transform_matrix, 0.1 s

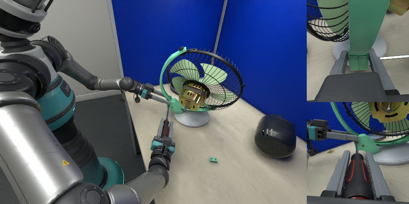R 430 -106 78, 48 88 5, 84 -44 -31, 30. L 496 38 90, 83 -43 -35, -46 -89 -1, 38. Camera 256 -515 507, 22 78 -58, 95 -30 -3
right matrix: 0.251 0.841 0.479 0.430 -0.193 -0.441 0.876 -0.106 0.949 -0.312 0.051 0.078; gripper: 0.030
left matrix: 0.309 -0.457 0.834 0.496 -0.164 -0.890 -0.426 0.038 0.937 -0.005 -0.350 0.090; gripper: 0.038

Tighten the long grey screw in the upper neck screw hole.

right matrix: 0.355 0.790 0.499 0.435 -0.246 -0.437 0.865 -0.095 0.902 -0.430 0.039 0.079; gripper: 0.000
left matrix: 0.307 -0.463 0.832 0.491 -0.160 -0.887 -0.434 0.030 0.938 0.000 -0.346 0.090; gripper: 0.026
